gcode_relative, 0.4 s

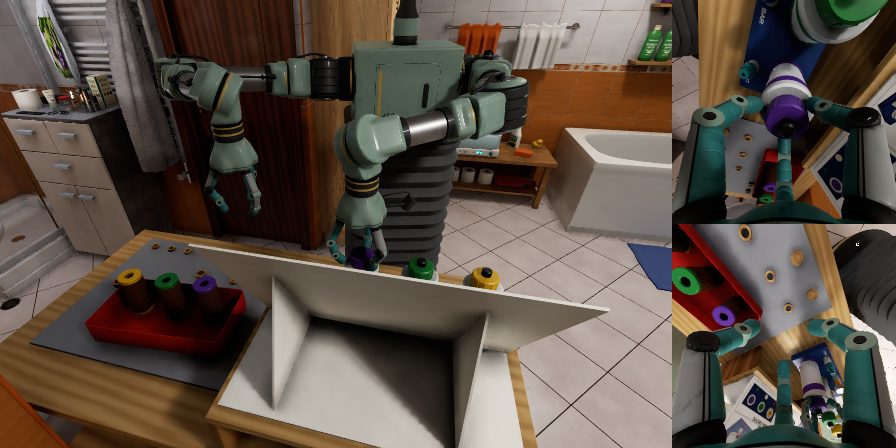R 383 -400 249, 0 0 -100, -26 97 0, 62, tips 0 -39 147, 34 19 147, -33 19 147. L 499 -146 190, -1 0 -100, 80 60 0, 57, tips 0 37 146, 31 -18 146, -32 -18 146. Base. Camera 1042 -192 626, -83 0 -55, 1 100 -2

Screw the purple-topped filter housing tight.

T1 G91 G1 X0.0 Y0.0 Z0.0 A0.0 B0.0 C0.0 S61.4
T2 G91 G1 X0.6 Y-0.2 Z-0.3 A-0.1 B-0.3 C48.1 S46.4
T2 M100 (thumb) 0.0 -9.1 0.0
T2 M100 (index) -3.6 1.6 0.1
T2 M100 (middle) 4.3 2.2 -0.1
